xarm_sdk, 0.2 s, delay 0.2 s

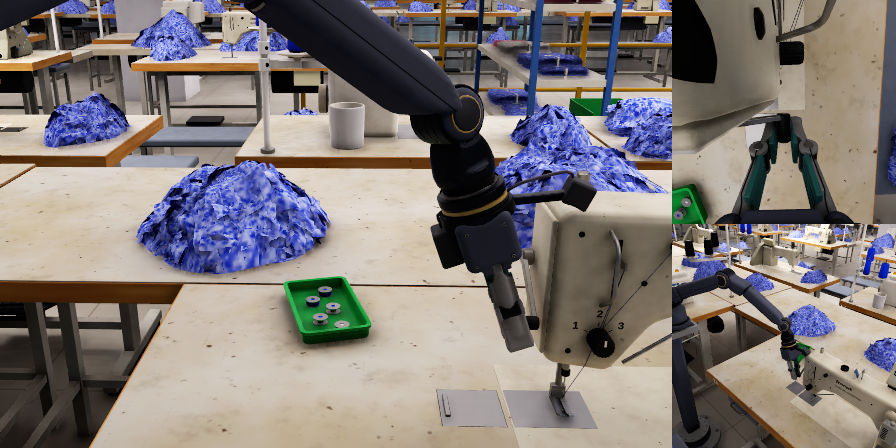R 690 233 125, 34 0 -94, 1 -100 0, 13. Camera 540 -390 462, -4 94 -34, 100 4 -1
arm.set_servo_cartesian([689.7, 233.1, 124.9, 179.9, -19.9, 0.4])
arm.set_gripper_position(111)

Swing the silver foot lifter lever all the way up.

arm.set_servo_cartesian([690.0, 224.8, 144.3, 180.0, -20.0, 0.4])
arm.set_gripper_position(3)
